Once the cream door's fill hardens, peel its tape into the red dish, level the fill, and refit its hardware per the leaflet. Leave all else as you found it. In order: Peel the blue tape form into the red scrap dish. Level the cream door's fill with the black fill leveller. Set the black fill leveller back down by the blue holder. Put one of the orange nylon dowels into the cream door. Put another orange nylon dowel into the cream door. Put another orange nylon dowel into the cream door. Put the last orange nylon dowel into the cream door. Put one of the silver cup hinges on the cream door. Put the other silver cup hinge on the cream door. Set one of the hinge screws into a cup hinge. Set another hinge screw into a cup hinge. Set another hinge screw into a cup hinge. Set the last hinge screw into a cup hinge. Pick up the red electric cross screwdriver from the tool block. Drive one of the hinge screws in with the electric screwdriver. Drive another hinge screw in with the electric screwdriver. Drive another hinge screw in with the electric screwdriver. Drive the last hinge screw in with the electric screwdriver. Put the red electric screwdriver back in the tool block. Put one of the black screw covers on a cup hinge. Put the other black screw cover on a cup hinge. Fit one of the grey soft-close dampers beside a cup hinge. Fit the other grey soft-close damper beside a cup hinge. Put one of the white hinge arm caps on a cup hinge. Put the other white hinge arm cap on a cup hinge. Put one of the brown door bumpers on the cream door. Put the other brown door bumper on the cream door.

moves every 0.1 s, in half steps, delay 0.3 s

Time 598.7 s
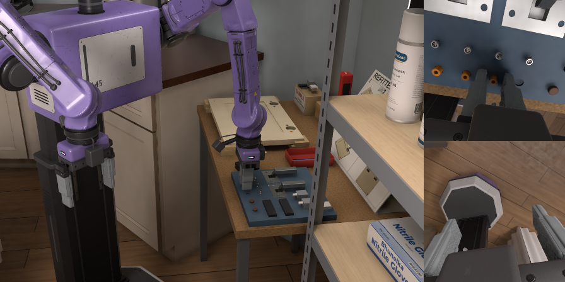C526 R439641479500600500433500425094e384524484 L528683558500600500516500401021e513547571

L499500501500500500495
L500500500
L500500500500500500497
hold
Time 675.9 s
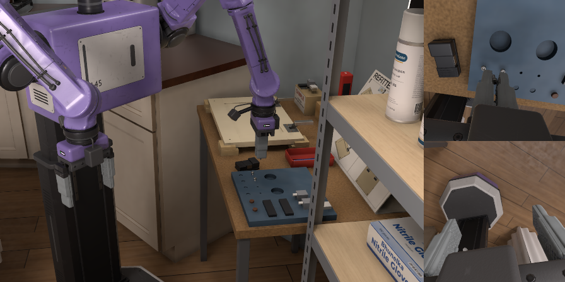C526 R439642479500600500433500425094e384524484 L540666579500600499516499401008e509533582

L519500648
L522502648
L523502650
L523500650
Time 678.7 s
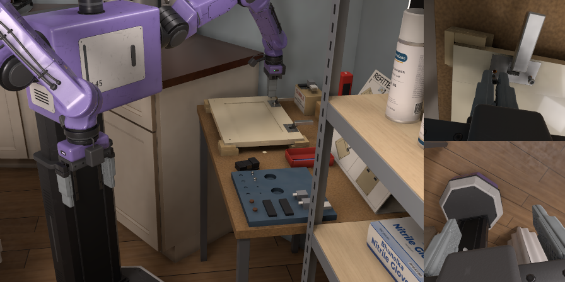C526 R439641479500600500433500425094e384524484 L560673711500600500516500401008e526563658

L501508499501502501500
L501512499
L501512499
L500512500
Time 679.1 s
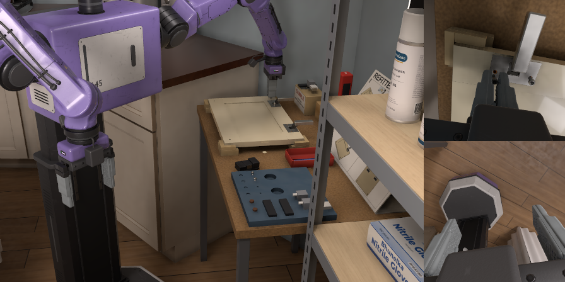C526 R439641479500600500433500425094e384524484 L560673711500600500516500401008e526563658

L500510500
L500510500
L500508500
L500508500
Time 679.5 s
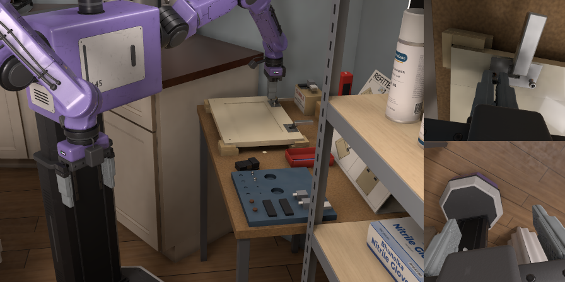C526 R439641479500600500433500425094e384524484 L560675711499600500515500401008e526564659

hold
hold
L500498500
L500490500
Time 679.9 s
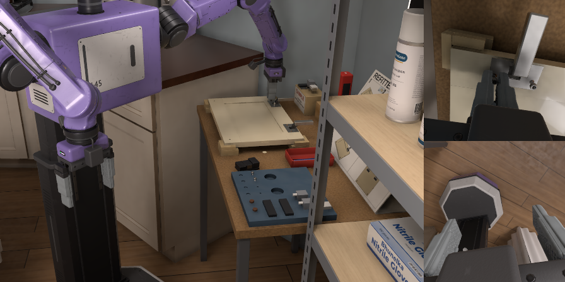C526 R439642479500600500433500425094e384524484 L560676711499600501515501401008e526565659

L500488500
hold
hold
hold
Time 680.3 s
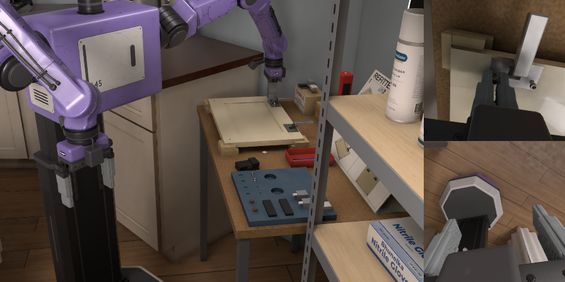C526 R439642479500600500433500425094e384524484 L560675711499600500515500401008e526564659

hold
hold
L500502500499498499500
hold
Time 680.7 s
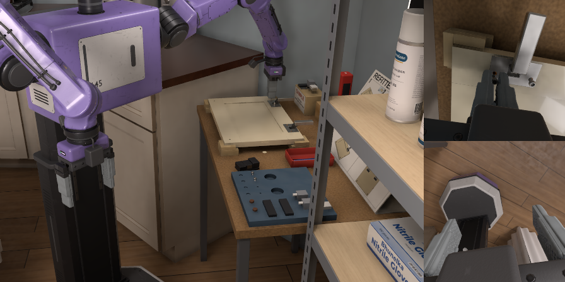C526 R439642479500600500433500425094e384524484 L560674711499600500515500401008e526563658

L500504500
L500506500
L500510500
L500510500
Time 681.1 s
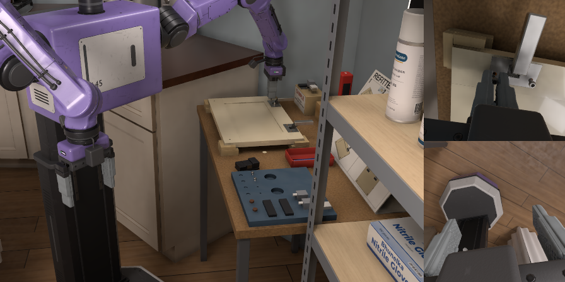C526 R439641479500600500433500425094e384524484 L560674711500600500516500401008e526564659

L500510500
L500508500
hold
hold
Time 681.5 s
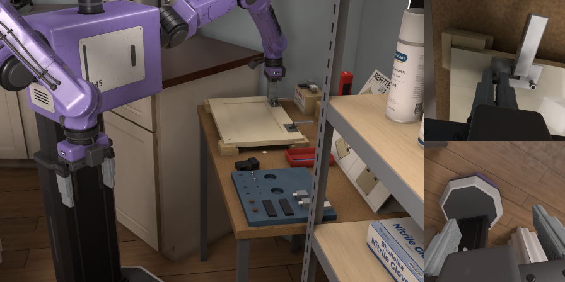C526 R439641479500600500433500425094e384524484 L560676711500600500516500401008e526564659

L500508500
hold
hold
L500498500
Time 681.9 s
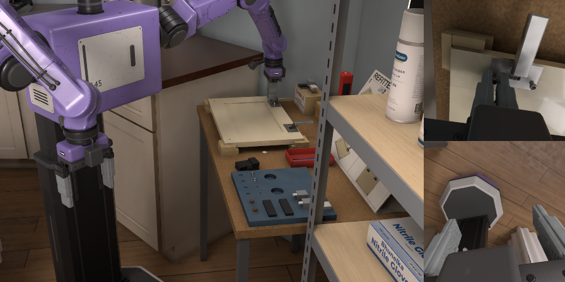C526 R439642479500600500433500425094e384524484 L560676711500600500516500401008e526565659

L501490501
L501488501
hold
hold
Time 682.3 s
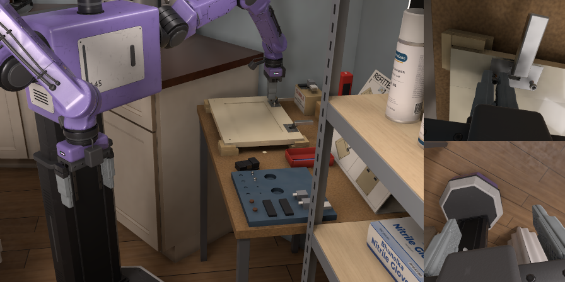C526 R439642479500600500433500425094e384524484 L560676711500600500516500401008e526565659

hold
hold
hold
hold
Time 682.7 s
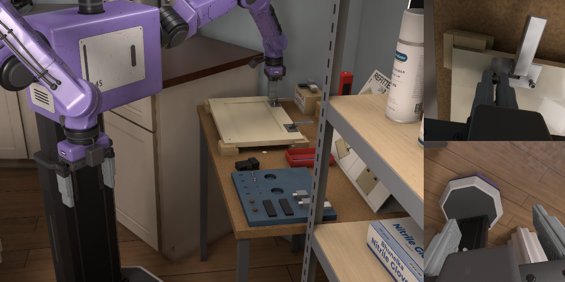C526 R439641479500600500433500425094e384524484 L560674711500600500516500401008e526564659

L500502497
L500504497
L499508499
L500510500
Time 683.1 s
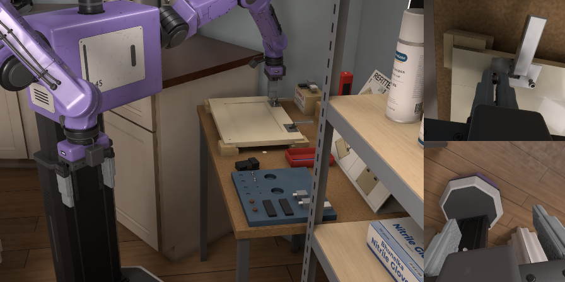C526 R439641479500600500433500425094e384524484 L560674712500600500516500401008e526564659

L500510500
L500510500
L500508500
hold
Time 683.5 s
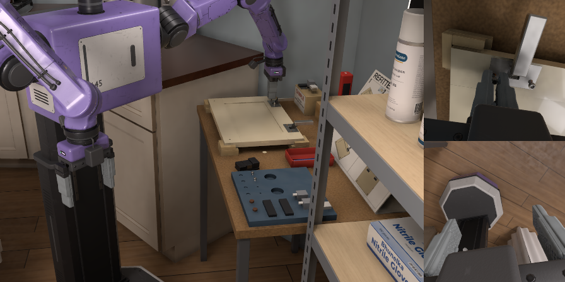C526 R439641479500600500433500425094e384524484 L560675711500600500516500401008e526565659

hold
L500508500500500500500
hold
hold
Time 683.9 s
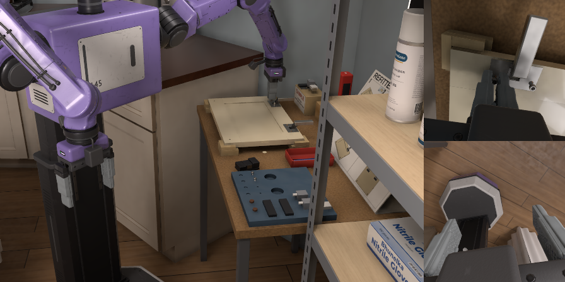C526 R439642479500600500433500425094e384524484 L561676711500600500516500401008e526565659

hold
L496498499
L496490499
L494488497
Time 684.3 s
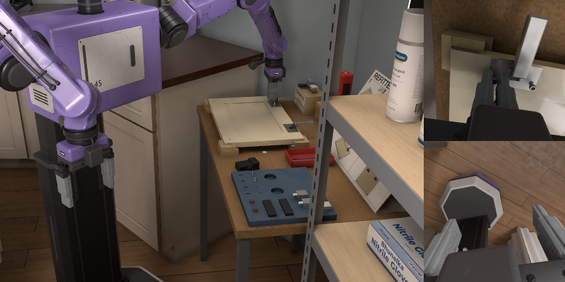C526 R439642479500600500433500425094e384524484 L561676711500600500516500401008e526565659

hold
hold
hold
hold
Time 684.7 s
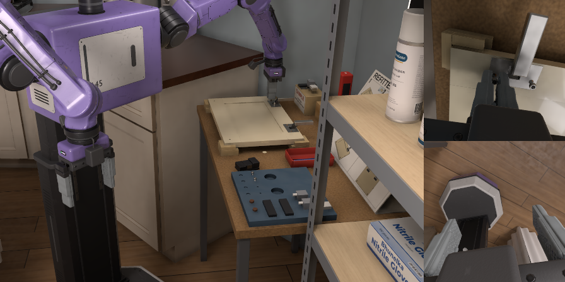C526 R439641479500600500433500425094e384524484 L560675711500600500516500401008e526563658

hold
L501502501
L501502501
L500506500
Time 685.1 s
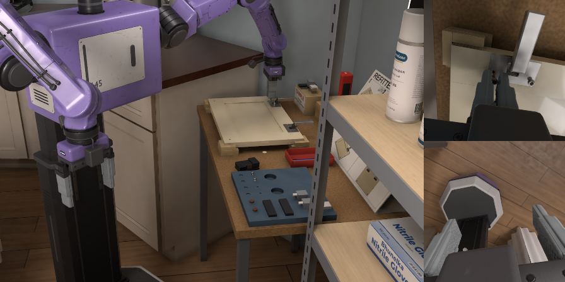C526 R439641479500600500433500425094e384524484 L560674711500600500516500401008e526563658

L500508500
L500510500
L500510500
L500508500
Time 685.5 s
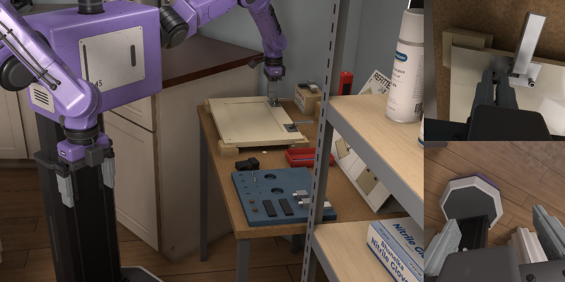C526 R439641479500600500433500425094e384524484 L560675711500600500516500401008e526564659

L500508500
hold
hold
hold
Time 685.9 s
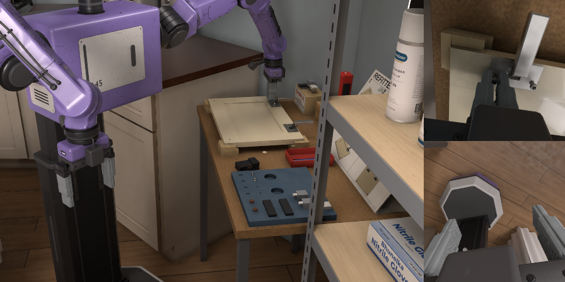C526 R439641479500600500433500425094e384524484 L560676711500600500516500401008e526565659

hold
L500502500499502501507
L500500500
hold
